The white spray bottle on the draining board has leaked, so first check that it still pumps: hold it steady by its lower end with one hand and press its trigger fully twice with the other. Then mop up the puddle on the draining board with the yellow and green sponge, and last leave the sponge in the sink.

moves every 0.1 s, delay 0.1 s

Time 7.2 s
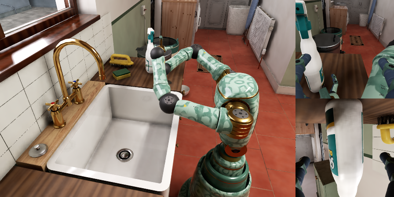C535 R508640540472526592404500471081t500454596i500545597e570619537 L521603518524514596597500476078t500545596i500456597e523630424

R492505529
R494503522
R496501514
R498501509
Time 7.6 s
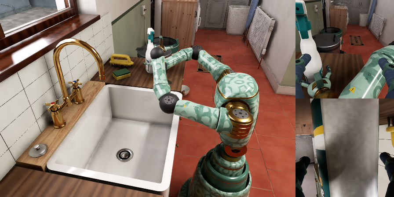C535 R505642552473526593404500472081t500454596i500545597e573621539 L521603518524514596597500476078t500545596i500456597e523630424

R499500504
R501499501
hold
hold
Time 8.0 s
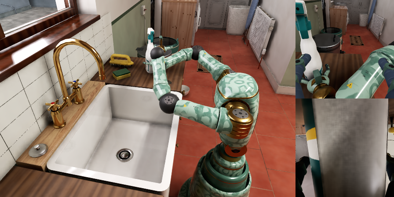C535 R504643554472526592404500471081t500454596i500545597e573622539 L521603518524514596597500476078t500545596i500456597e523630424

hold
hold
hold
hold
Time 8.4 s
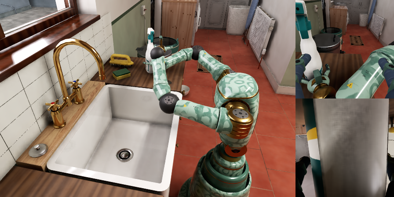C535 R504643554472526592404500471081t500454596i500545597e574622539 L521603518524514596597500476078t500545596i500456597e523630424

Rt500506500i500495500
hold
hold
Rt500503500i500496500
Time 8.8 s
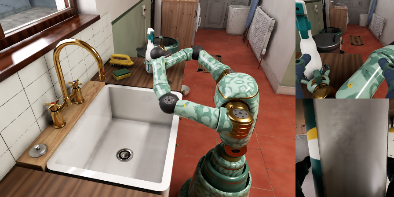C535 R504643554472526592404500471071t500459596i500541597e574622539 L521603518524514596597500476078t500545596i500456597e523630424

Ri500496500
Rt500502500i500496500
Rt500502500i500496500
Rt500503500i500496500
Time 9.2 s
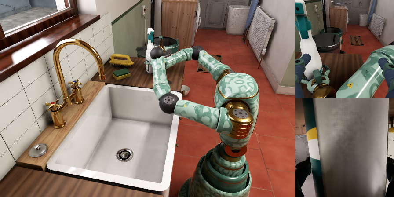C535 R504643554472526592404500471064t500462596i500537597e574622539 L521603518524514596597500476078t500545596i500456597e523630424

Rt500503500i500496500
Rt500503500i500496500
Rt500503500i500495500
hold
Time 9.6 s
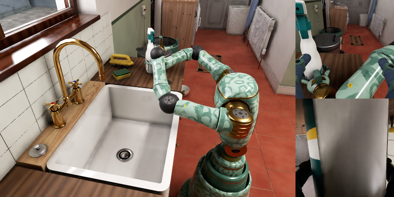C535 R504643554472526592404500471057t500465596i500533597e574622539 L521603518524514596597500476078t500545596i500456597e523630424

Rt500501500
Rt500511500i500481498
Rt500522497i500466491
Rt500529493i500459483
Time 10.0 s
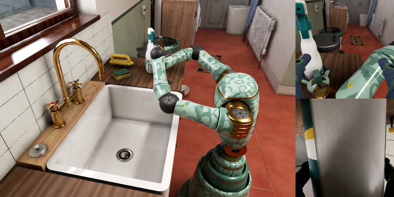C535 R504643554472526592404500471053t500467597i500530597e574622539 L521603518524514596597500476078t500545596i500456597e523630424

Ri500460484
Rt500532490i500459481
Rt500531491
hold
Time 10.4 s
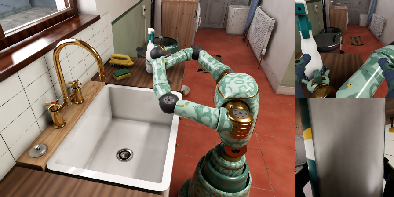C535 R504643554472526593404500471051t500468596i500529597e574622539 L521603518524514596597500476078t500545596i500456597e523630424

hold
R502499497500498500500
R504499496500496500500
R506499494501493500500
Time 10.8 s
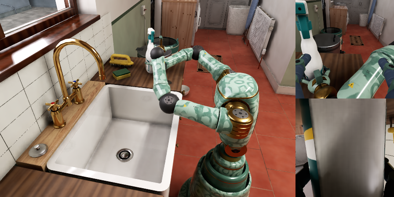C535 R505643554471526592405500470050t500468596i500530597e574622540 L521603518524514596597500476078t500545596i500456597e523630424

R507499493501491500500
R508499492500490500500
R509499491500489500500e517500507
R510499491500488500500e517500506
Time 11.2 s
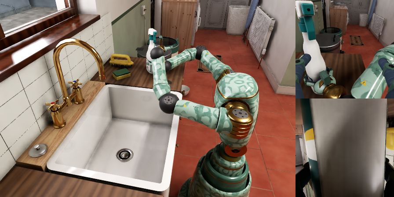C535 R506643552460526588409500459050t500469596i500530597e579623542 L521603518524514596597500476078t500545596i500456597e523630424

R510499491500488500500
R510499491500488500500
R510499491500488500500
R510499491500487500500
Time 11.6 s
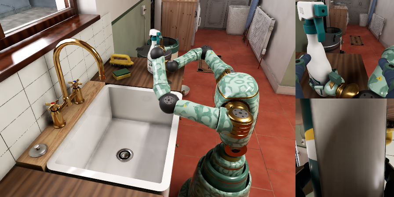C535 R510643548444526578419500442050t500469596i500530597e588624545 L521603518524514596597500476078t500545596i500456597e523630424

R509499491500487500500
R509499492500488500500
R510499492500488500500
R510499491500488500500
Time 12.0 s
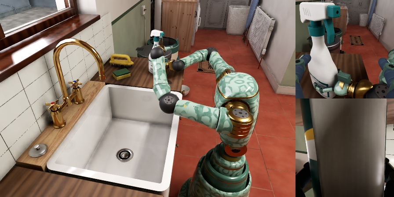C535 R513643545430526567431500428050t500469596i500530597e597627547 L521603518524514596597500476078t500545596i500456597e523630424

R510499491500488500500
R509499491501488500500
R509499491501488500500
R510499491500487500500
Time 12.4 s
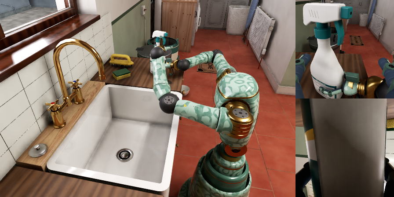C535 R516643542419525554445500417050t500469596i500530597e606632548 L521603518524514596597500476078t500545596i500456597e523630424

R510499491500487500500
R509499492500488500500
R509499492500488500500
R510499492500488500500
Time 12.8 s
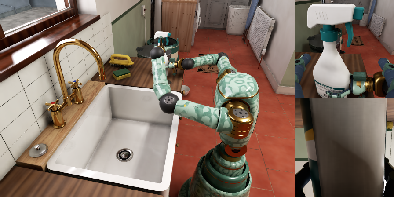C535 R519643539411526538461500408050t500469596i500530597e615636547 L521603518524514596597500476078t500545596i500456597e523630424

R509500492500488500500
R508500492500489500500
R507499493500490500500e509509496
R506499494500493500500
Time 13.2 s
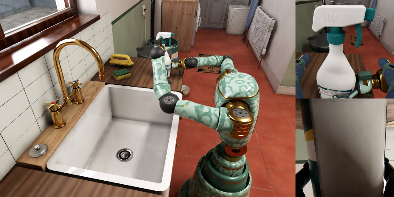C535 R522643536406525523477500403051t500469596i500530597e622640545 L521603518524514596597500476078t500545596i500456597e523630424

R505499496500495500500
hold
R502499498
hold
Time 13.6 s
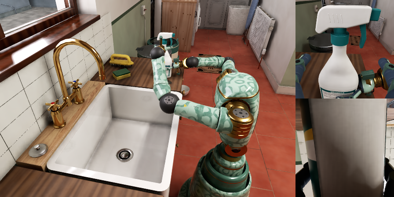C535 R523642535405525517483500402051t500469596i500530597e624642544 L521603518524514596597500476078t500545596i500456597e523630424

hold
L503501506500502500500
L506502514500503500500
L508503522500502500500
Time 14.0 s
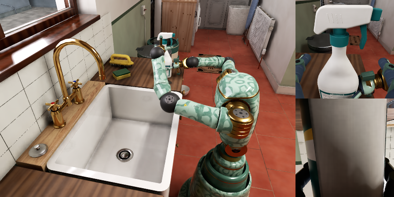C535 R523642534405526517483500402051t500469596i500530597e624642544 L521604520526514596596500474078t500545596i500456597e523630425

L509503525500502500500
L508502522
L505502515
R501499498 L504501509
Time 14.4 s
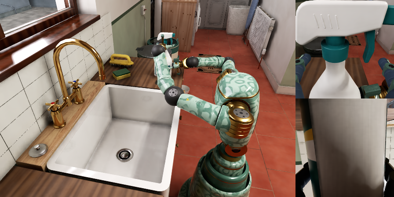C535 R523643535405526517483500402051t500469596i500530597e624642544 L525605531528514595596500471078t500545596i500456597e529628435

L503500505
hold
hold
hold
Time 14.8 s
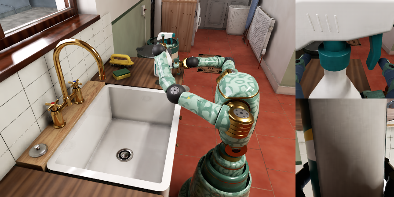C535 R523643534405526517483500402051t500469596i500530597e624642544 L525606533528514595596500471078t500545596i500456597e531628438

Lt500494500i500504500
hold
L502499499i500504500
Lt500497500i500504500
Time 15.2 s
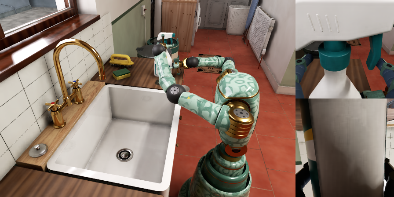C535 R523643534405526517483500402051t500469596i500530597e624642544 L525606533528514595596500472069t500540596i500459597e531628438

Li500504500
L501499498t500501500i500504500
Lt500503500i500504500
Li500504500
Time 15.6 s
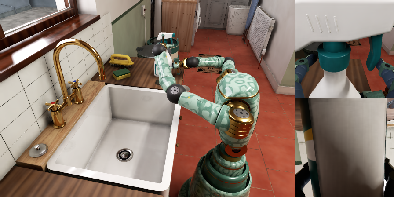C535 R523643534405526517483500402051t500469596i500530597e624642544 L525606533528514595596500472065t500539596i500464597e531628438

Li500504500
Li500504500
Li500504500
Li500504500
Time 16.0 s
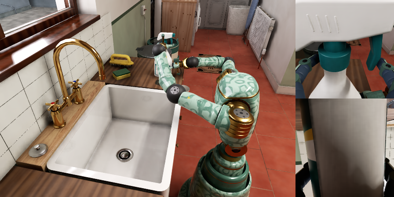C535 R523643534405526517483500402051t500469596i500530597e624642544 L525606533528514595596500472063t500542596i500468597e531628438

Li500500499
Lt500488501i500513499
Lt500475499i500530493
Lt500464493i500544481
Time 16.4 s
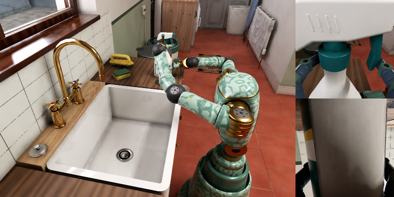C535 R523643534405526517483500402051t500469596i500530597e624642544 L525606533528514595596500472060t500540597i500469597e531628438

Lt500464491i500546475
Lt500468489i500544472
Lt500468487i500541472
Li500540473
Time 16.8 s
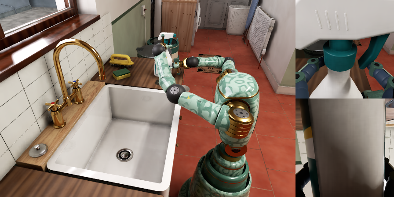C535 R523642534405525517483500402050t500469596i500530597e624642544 L525606533528514595596500471038t500527597i500479596e531628438

hold
hold
Lt500483496i500525491
Lt500501500i500501500
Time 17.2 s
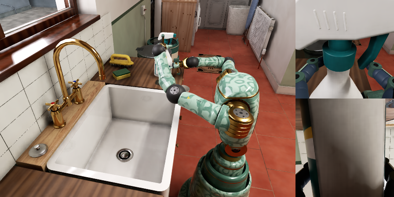C535 R523642534405525517483500401050t500469596i500530597e624642544 L525606533528514595596500471037t500527596i500478596e531628438

Lt500502500i500498500
Lt500504500i500497500
Lt500505500i500493500
Lt500509500i500488500
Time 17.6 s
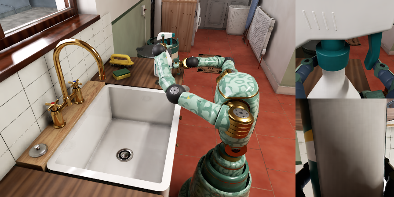C535 R523642534405526517483500402050t500469596i500530597e624642544 L525606533528514595596499471055t500536596i500470597e531628438

Lt500508500i500487499
Li500493499
Lt500498500i500499500
Lt500496500
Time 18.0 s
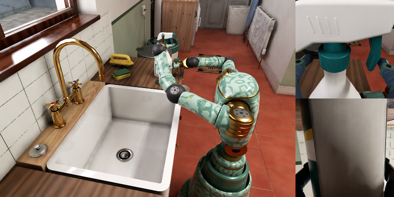C535 R524643534405526517483500402050t500469596i500530597e624642544 L525606533528514595596500472074t500544596i500458596e531628438

hold
Li500501500
Li500501500
hold
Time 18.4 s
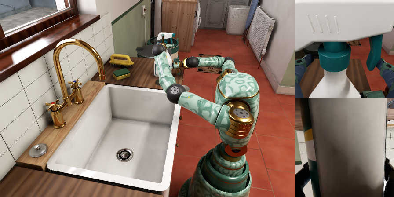C535 R523643534405526517483500402050t500469596i500530597e624642544 L525606533528514595596500472069t500540596i500460597e531628438

hold
Lt500496500i500505500
hold
Lt500496500i500505500
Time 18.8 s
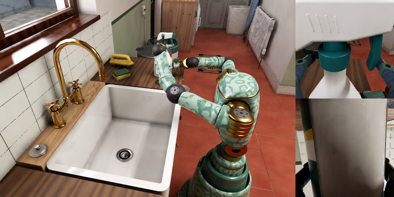C535 R523643534405526517483500402050t500469596i500530597e624642544 L525606533528514595596500472065t500539596i500463597e531628438

Lt500501500i500505500
Li500505500
Li500505500
Li500505500
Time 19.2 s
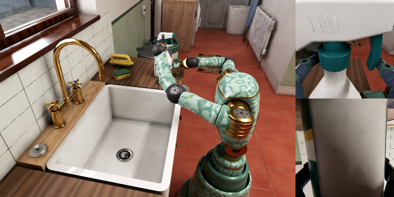C535 R524643534405526517483500402050t500469596i500530597e624642544 L525606533528514595596500472060t500540596i500468597e531628438

Lt500497500i500502500
Lt500483500i500521497
Lt500470497i500538487
Lt500462491i500547475
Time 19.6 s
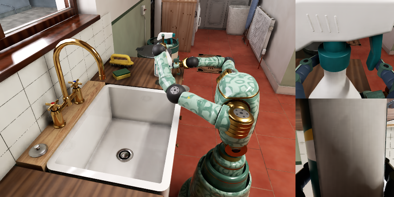C535 R523643534405526517483500402050t500469596i500530597e624642544 L525606533528514595596500472056t500536596i500470597e531628438

Lt500467491i500546474
Lt500468487i500541472
hold
Li500540473
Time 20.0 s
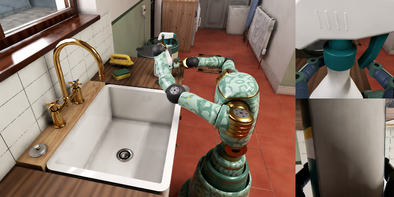C535 R523642534405525517483500401050t500469596i500530597e624642544 L525606533528514595596500471038t500527596i500478596e531628438

hold
hold
Lt500483496i500525491
Lt500501500i500501500
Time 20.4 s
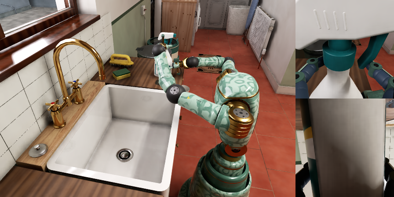C535 R523642534405525517483500401050t500469596i500530597e624642544 L525606533528514595596500471037t500527596i500478596e531628438

Lt500502500i500498500
Lt500504500i500497500
Lt500505500i500493500
L501497497501500501500t500513500i500484499
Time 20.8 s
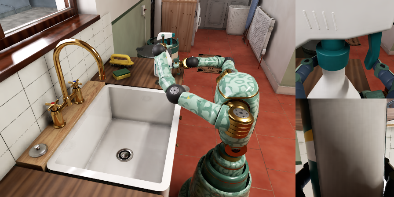C535 R523642534405526517483500402050t500469596i500530597e624642544 L525606533528514595596499471055t500536596i500470597e531628438

Lt500513500i500482499
Lt500509499i500489499
L501501499t500499500i500498500
Lt500496501
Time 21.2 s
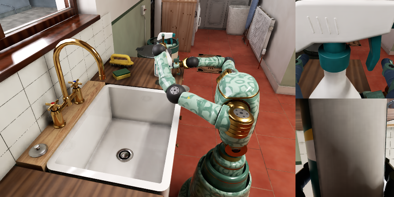C535 R523643534405526517483500402050t500469596i500530597e624642544 L525605533528513595596500471083t500548596i500454596e531628438

Lt500496501
hold
Li500501500
hold
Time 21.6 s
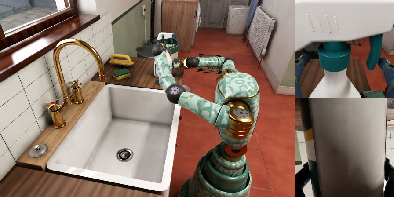C535 R523643534405526517483500402050t500469596i500530597e624642544 L525606533528514595596500471077t500544597i500456597e531628438

hold
L498498486
L494497472
L491496459499498500500
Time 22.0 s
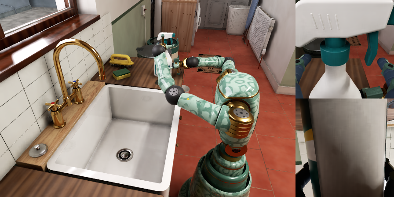C535 R523643534405526517483500402050t500469596i500530597e624642544 L524605530528514595596500471076t500544597i500457597e530628436

L490496451499496500500
R500499500500502500500 L491496446498493500500
R498499502500504500500 L493497445497490499500
R496499504500507500500 L495497445497488499500
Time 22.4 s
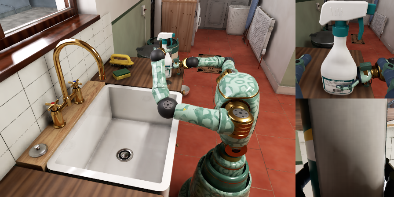C535 R523642535405526519481500402050t500469596i500530597e624642544 L519604509520516597598499480076t500544597i500457597e520631417

R495499506500509500500 L496498446497487499500
R494499508500511500500 L497497446496486499500
R493499508500512500500 L497497446496485499500
R493499509501512500500 L496497446496485499500
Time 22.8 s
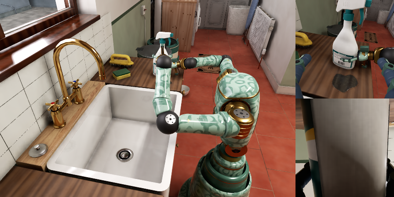C535 R521643537409526531467500405051t500470596i500531597e620640546 L517603485500521598600497500076t500544597i500457597e518629393

R493499509501512501500 L496497446496486498500e514493452
R493499509500512501500 L496497447496486498500e518492452
R493499508500512500500 L496497447496485499500e521495455
R493499509500512500500 L496497446496485499500
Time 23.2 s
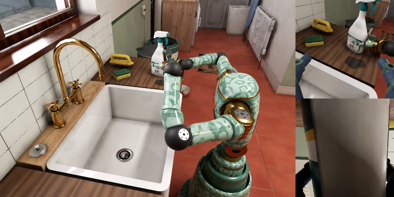C535 R518642541415525547451500413050t500470596i500531597e613636547 L514603462479527594597496523076t500544597i500457597e524625371

R493499509500512500500 L496498446496486499500
R493499509500513500500 L496498447496486499500
R493499508500512500500 L496497448496486499500
R493499509500512500500 L496497448496485499500
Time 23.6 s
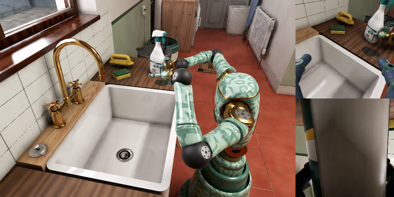C535 R515643545425525562436500423050t500470596i500531597e604631548 L511602438460533586590496544076t500544597i500457597e535625353

R493499509500512500500 L496497447496485499500
R493499509500512500500 L496497447496486499500
R493500509500512500500 L496497449496486499500
R493500509500512500500 L496498457496488499500
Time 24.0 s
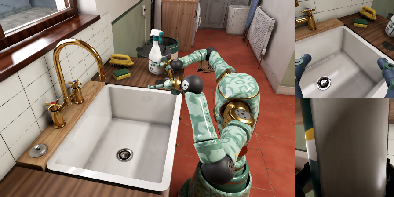C535 R512643549438526574424500435050t500470596i500531597e595627547 L509601415443538573578498563076t500544597i500457597e549627341

R493499509500512500500e478490494 L497498466497490499500
R493499510500512500500 L498498475498493499500
R493499510500512501500 L499498483499495500500
R493500509500512501500 L500499492
